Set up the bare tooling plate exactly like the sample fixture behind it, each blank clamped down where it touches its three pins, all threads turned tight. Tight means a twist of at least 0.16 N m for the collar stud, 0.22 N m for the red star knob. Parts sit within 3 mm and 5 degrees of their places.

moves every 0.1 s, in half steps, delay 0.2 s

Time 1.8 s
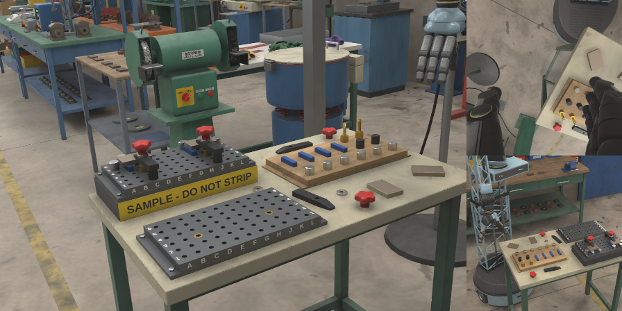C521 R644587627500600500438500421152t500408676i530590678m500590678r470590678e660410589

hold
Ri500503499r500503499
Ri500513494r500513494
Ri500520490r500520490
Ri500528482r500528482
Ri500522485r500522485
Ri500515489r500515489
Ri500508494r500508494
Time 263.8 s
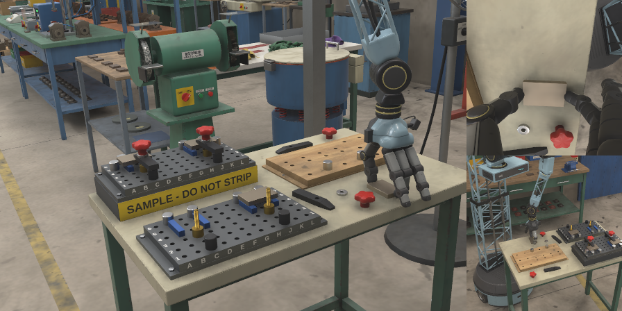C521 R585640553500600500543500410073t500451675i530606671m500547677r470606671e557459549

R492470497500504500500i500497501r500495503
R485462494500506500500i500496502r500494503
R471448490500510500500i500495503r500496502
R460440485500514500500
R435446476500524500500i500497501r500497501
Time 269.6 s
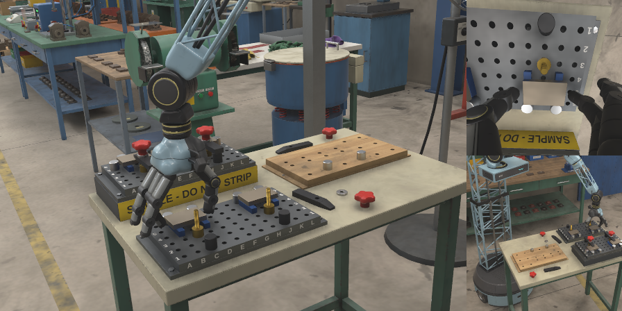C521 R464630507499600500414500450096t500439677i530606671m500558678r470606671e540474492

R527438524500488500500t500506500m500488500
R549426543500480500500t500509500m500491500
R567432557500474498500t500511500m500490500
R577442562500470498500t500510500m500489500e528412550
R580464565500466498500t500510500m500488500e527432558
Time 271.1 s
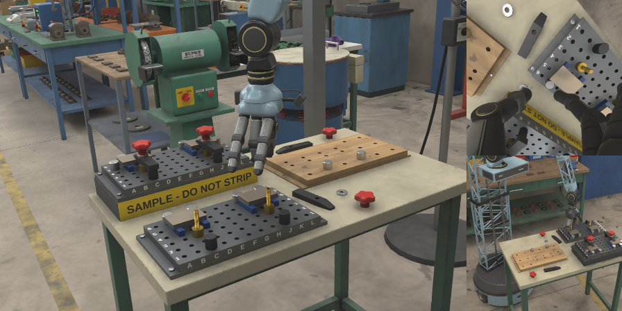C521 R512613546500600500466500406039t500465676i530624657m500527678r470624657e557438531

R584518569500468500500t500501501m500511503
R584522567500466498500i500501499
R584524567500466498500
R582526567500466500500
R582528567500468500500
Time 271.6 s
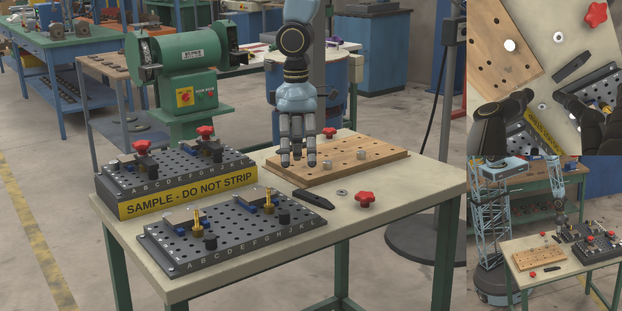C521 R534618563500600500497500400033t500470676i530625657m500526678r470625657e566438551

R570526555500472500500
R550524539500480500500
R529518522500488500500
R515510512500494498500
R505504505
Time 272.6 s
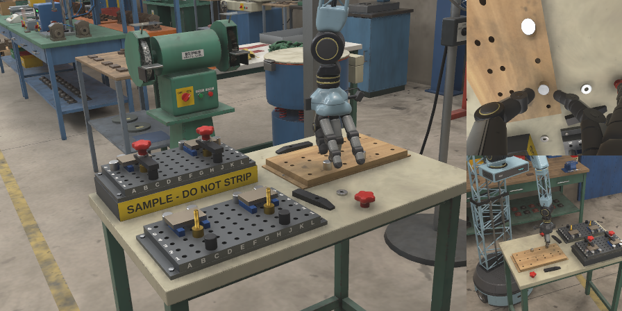C521 R554626580500600500526500403033t500470676i530624657m500527678r470625657e577444570

R500532500
R500538500
R500530502
R500516500
hold
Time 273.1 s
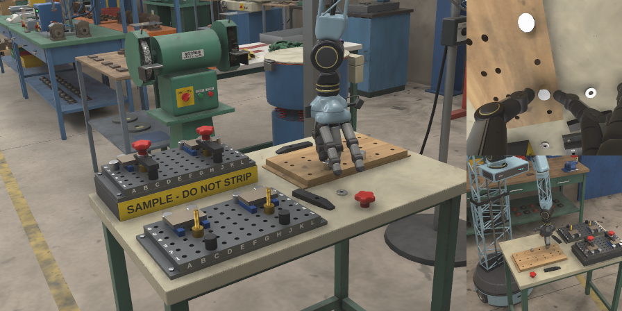C521 R554632580501600500526500403033t500470676i530624657m500527678r470625657e576449571

hold
hold
Rt500503500m500496500
Rt500505500m500495500
Rm500495500
Rt500505500m500495500
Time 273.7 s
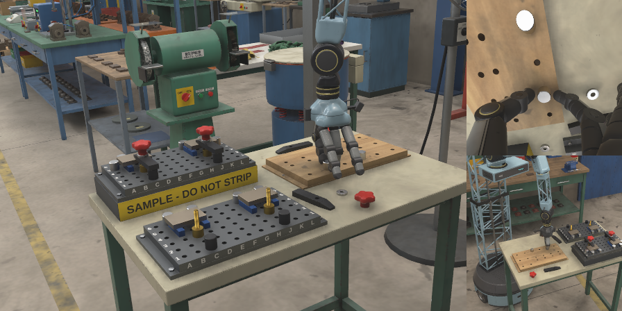C521 R554633580500600500526500403031t500471676i530624657m500526678r470625657e575451571

Rt500501500m500498500
Rt500504499i500497503m500492498r500496503
Rt500508497i500494505m500487495r500493506
Rt500510497i500493506m500484494r500493506
R500492500i500492506r500492506
R500476500t500511497i500492506r500492506
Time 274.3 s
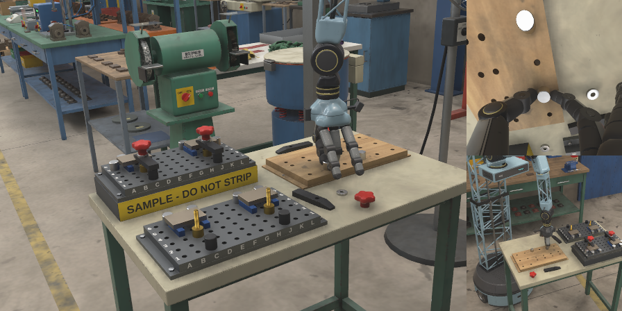C521 R554633580500600500526500403021t500476676i530622659m500520678r470622659e575451571

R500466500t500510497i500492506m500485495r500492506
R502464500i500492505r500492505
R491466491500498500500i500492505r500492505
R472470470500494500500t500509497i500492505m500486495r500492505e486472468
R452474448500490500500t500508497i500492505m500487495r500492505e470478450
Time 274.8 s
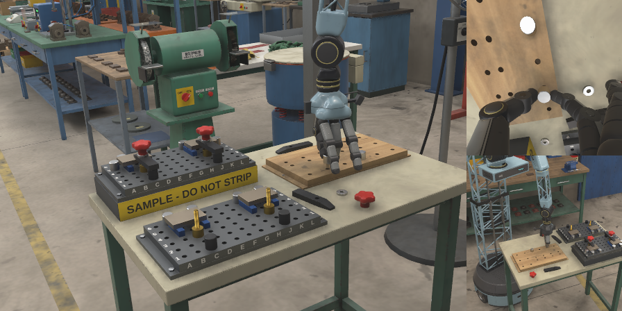C521 R554628580500600500526500403019t500477675i530611668m500520678r470611668e577446570

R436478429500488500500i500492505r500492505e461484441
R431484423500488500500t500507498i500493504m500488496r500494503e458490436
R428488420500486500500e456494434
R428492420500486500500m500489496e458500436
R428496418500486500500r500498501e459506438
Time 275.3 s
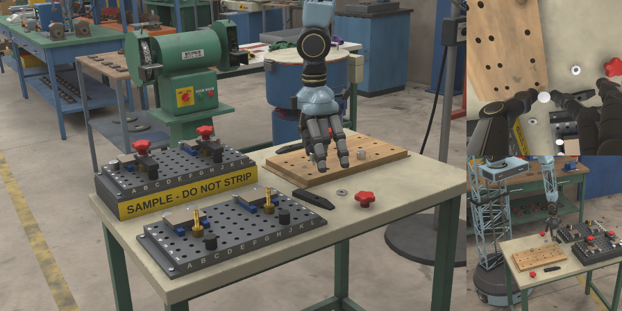C521 R544622569500600500533500406019t500477675i530600674m500520678r470600674e570441558

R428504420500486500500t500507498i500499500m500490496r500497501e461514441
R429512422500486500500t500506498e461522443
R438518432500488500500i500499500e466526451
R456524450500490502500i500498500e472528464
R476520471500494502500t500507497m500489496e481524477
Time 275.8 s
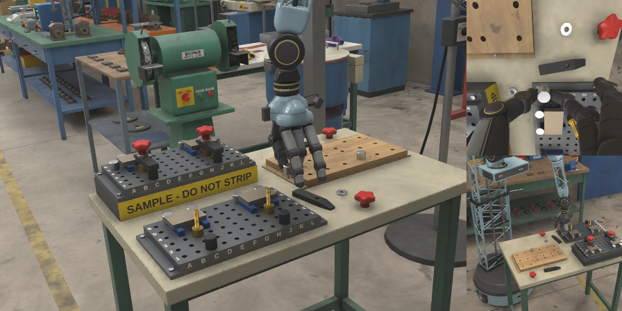C521 R523622546500600500546500411020t500477676i530596676m500520678r470595676e559443542

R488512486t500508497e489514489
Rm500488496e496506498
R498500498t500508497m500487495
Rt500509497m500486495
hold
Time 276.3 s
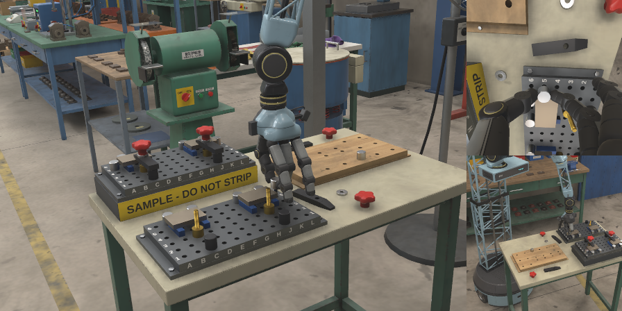C521 R516626538500600500550500413019t500477675i530594676m500520678r470594676e555448536

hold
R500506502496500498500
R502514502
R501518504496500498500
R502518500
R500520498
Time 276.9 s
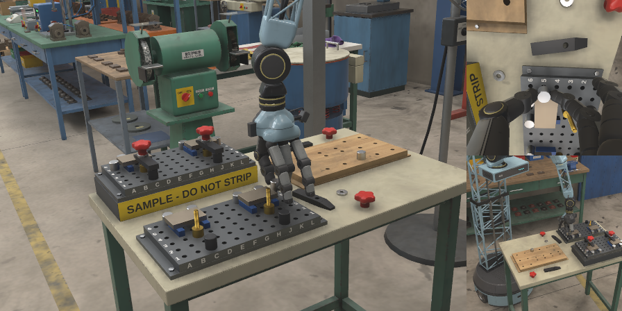C521 R516627538501600499550499413019t500477675i530594676m500520678r470594676e555450539

R500522500
R500514500
hold
hold
hold
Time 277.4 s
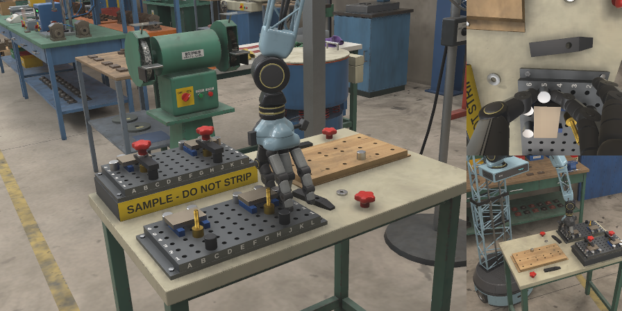C521 R516632538502600498550497413019t500477675i530594676m500520678r470594676e554454540

R500502500t500507498m500489497
Rt500502499m500496499
Rt500499500m500501500
hold
Rt500499500m500501500
Rt500499500
Rt500497500i500502499m500503500r500502499
Rt500494500i500511495m500506500r500511494
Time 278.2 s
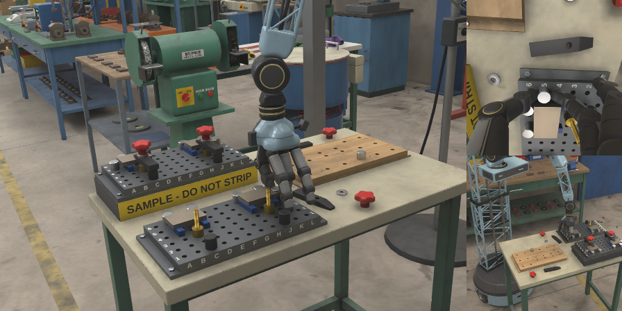C521 R516633538502600498550497413023t500475675i530594676m500522678r470594676e554455540

Rt500493500i500520489m500506500r500519489
Rt500493500m500504500r500520488
R500498500t500494500i500516490r500519488
R500492500t500497500i500512491r500513491
R500482498t500501500i500510492r500508493
R495458491t500503500
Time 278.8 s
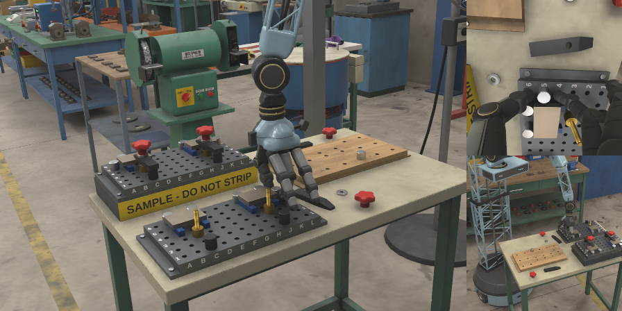C521 R516633538502600498550497413036t500468675i530614665m500528678r470615664e554454540

R486434482i500503497r500502498
R472414468502500500500i500503497r500503497
R460414451i500503497r500503497e507434448
R444442430502500500500i500503497r500505496
R436484419i500503497
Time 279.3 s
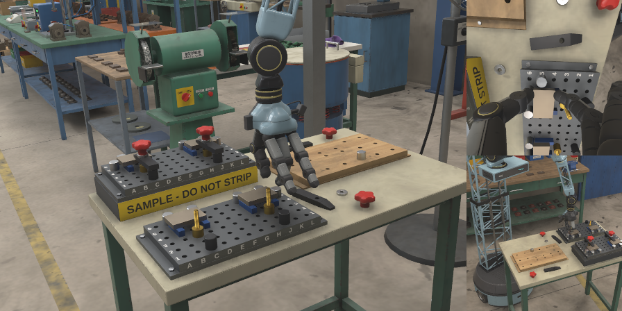C521 R514620535501600498550498413035t500469675i530619662m500528678r470620661e556444537

R443538428502500500500r500505496
R454574446i500503497r500504496
R472580464r500502498
R483564478
R491538489i500506495
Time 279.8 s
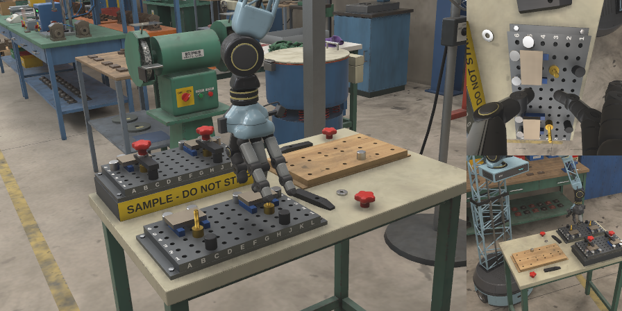C521 R500620517501600500550499413035t500470675i530617664m500528678r470623658e550447522

R499516496
R500504500
Ri500505496
Ri500505496
Ri500505496
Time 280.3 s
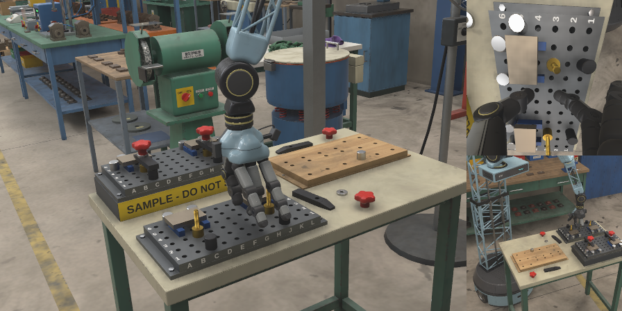C521 R497629514501600500550500413035t500470675i530618663m500528678r470624657e547456519

Ri500504496
R503498504
R507498509
R509500511
R507500509
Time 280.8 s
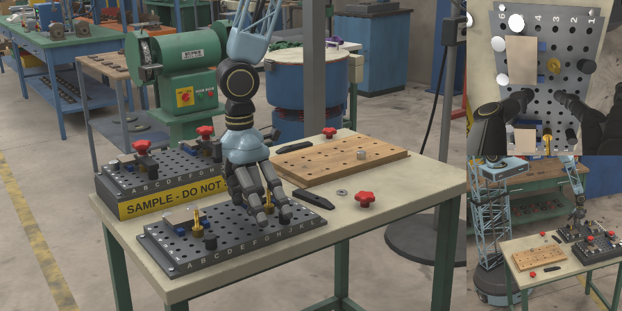C521 R497629514500600500550500413035t500470675i530623658m500528678r470624657e547456519

R507500507
R507498505
R505500505t500500501
hold
hold
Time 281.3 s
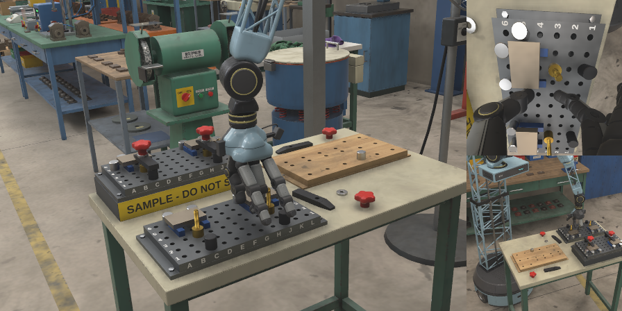C521 R499629516500600500550500413034t500470675i530624657m500528678r470624657e547455521

hold
R497500496
R493498491
R495490493
R498476500
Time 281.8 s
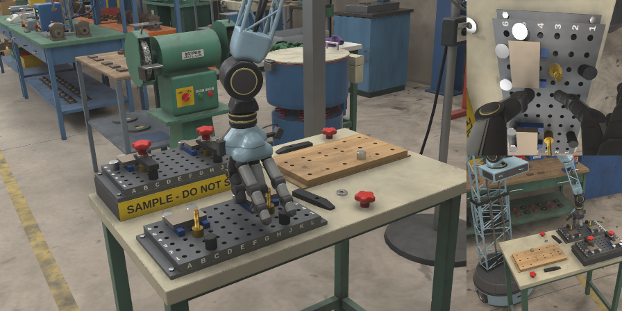C521 R499629516500600500550500413034t500470676i530624657m500528678r470624657e547455521

R509454509500504502500
R522436521500512500500
R539426539500522500500e533422512
R559430558500532500500
R577454574500542500500
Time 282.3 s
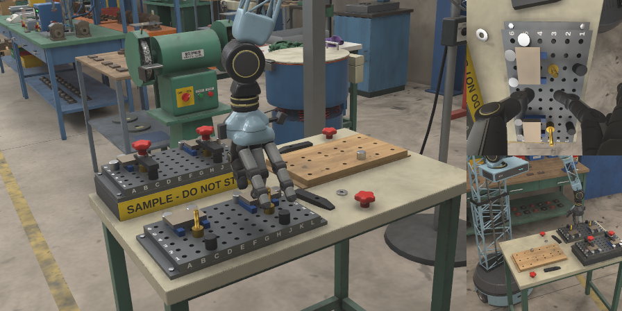C521 R501619518500600500545500411035t500470676i530624657m500528678r470624657e550447521

R590482588500548498500
R595502593498550498500
R595508593498552498500
R595512593500552500500
R595514593500552500500
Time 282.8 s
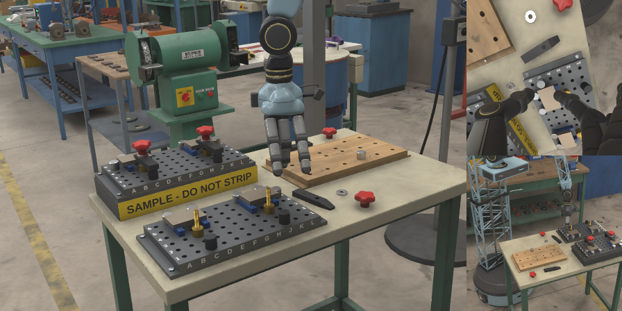C521 R522611539500600500506500400035t500470676i530624657m500528678r470624657e559433531

R595516593500552500500
R595516593500552498500
R597518591500550498500
R595520591500550500500
R595522591500552500500
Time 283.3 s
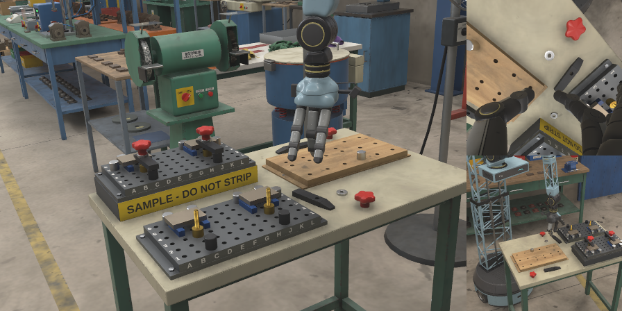C521 R547615563500600500460500409035t500470676i530624657m500528678r470624657e568433550

R595524593500552500500
R593528591500550500500
R588530584500546500500
R568528565500536500500
R545524542500524500500
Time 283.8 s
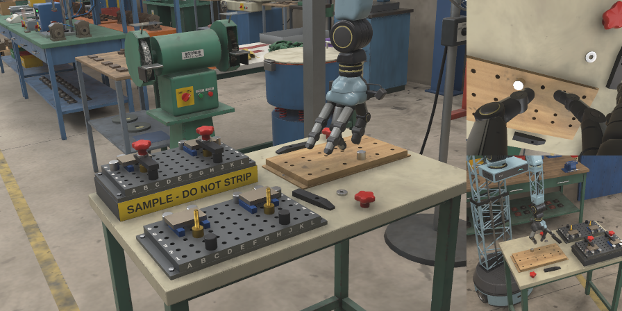C521 R571622586500600500423500436035t500470676i530624657m500528678r470624657e583438572

R524516521502514500500
R509506509
R504502502
hold
hold
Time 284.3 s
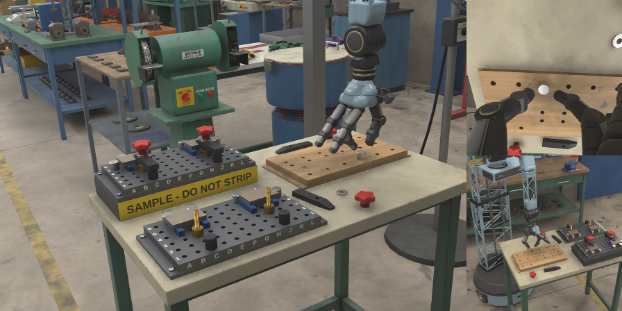C521 R580626595500600500414500450035t500470676i530624657m500528678r470624657e591443582

hold
R500518500
R500534500
R500538500
R498528500
R500516498500500500500
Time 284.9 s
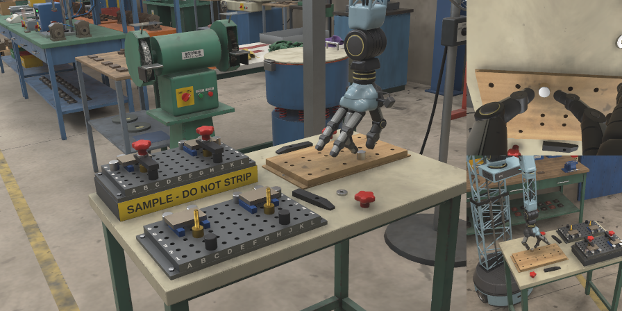C521 R580630595500600500414500450035t500470676i530624657m500528678r470624657e590446583

hold
hold
hold
Rt500504500m500497500
R500500500t500506500m500495500
hold
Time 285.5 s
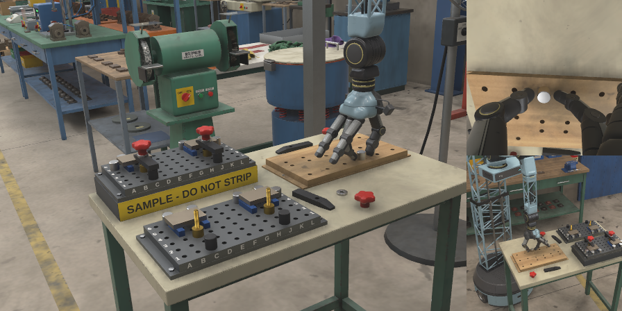C521 R580633595500600500414500450035t500470676i530624657m500528678r470624657e590450584

Rt500505500m500495500
Rt500503499m500497499
Rt500506498i500497503m500492498r500496503
Rt500509497i500493506m500487496r500493506
Rt500511496i500493506m500484494r500493506
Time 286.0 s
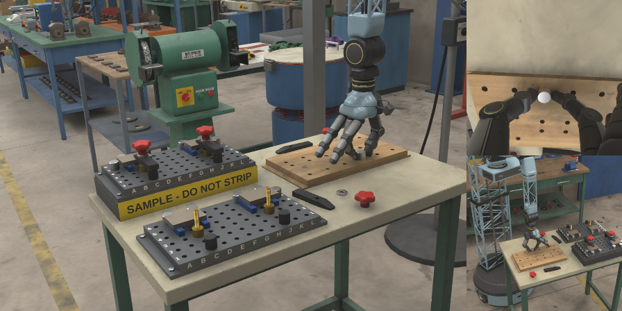C521 R580634595500600500414500450023t500476676i530624657m500522678r470624657e590450584

R500492500i500492506r500492506
R500478500i500492506r500492506
R500466500i500492506r500492506
R500462500t500510497i500492505r500492505
R489466491500504500500i500492505r500492505
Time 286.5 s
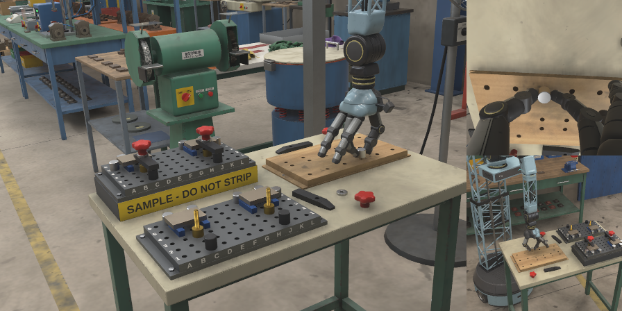C521 R580631595500600500414500450020t500478675i530614665m500520677r470613666e590448583

R465468475500512500500i500492505r500492505
R437468456500522500500i500492505r500492505
R413464438500530500500i500492504r500493504e432470419
R400464427498534500500
R395466424498536500500
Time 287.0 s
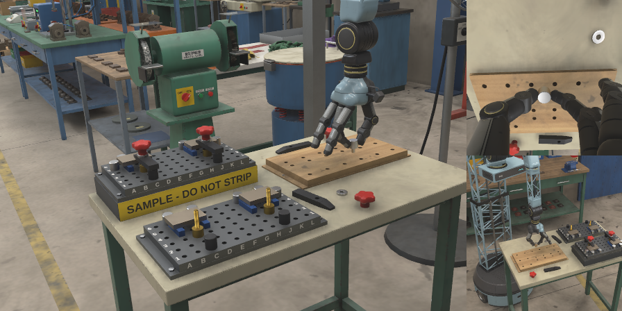C521 R571622589499600500409500460020t500478676i530602673m500521677r470602674e586440576

R395468424500536498500i500496502r500498500
R395468424500536500500
R393470420500536500500r500498501
R395470424500536500500r500498501
R393470424500536500500
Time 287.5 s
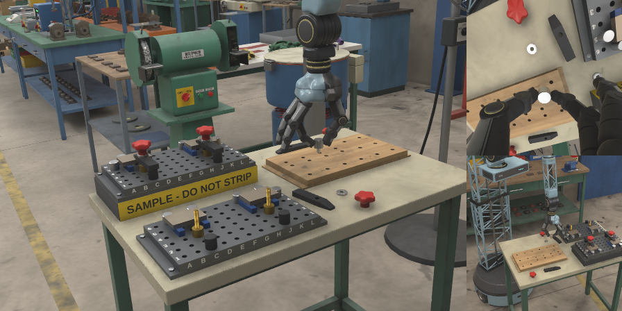C521 R547614571500600500401500488020t500478676i530596676m500521677r470597675e568434549

R393472424500536500500e454504373
R393478422500536500500e456514373
R393488422500536500500e461524380
R391498422500536502500e464536389
R393508422500536502500e467548395
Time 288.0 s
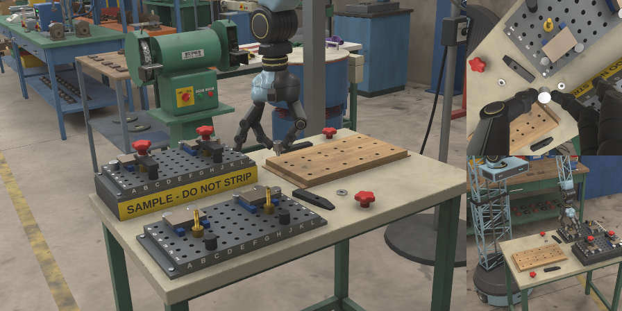C521 R516607549501600500403501525020t500478676i530594677m500521677r470595676e554434517

R393512422502536500500e470556401
R395516422502536500500e473564408
R395518422500536502500e478568417
R395520424500536502500
R393520424500536502500
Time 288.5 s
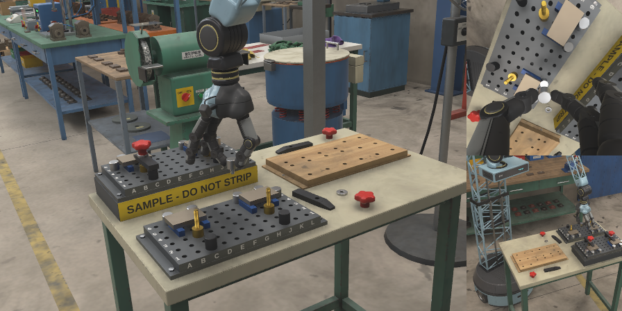C521 R488610528501600500417501556020t500478676i530594677m500521677r470595676e546447490

R393522422500536502500
R397524424500536502500
R400530429500536502500e490604466
R419538441500528502500
R450548461499518504500
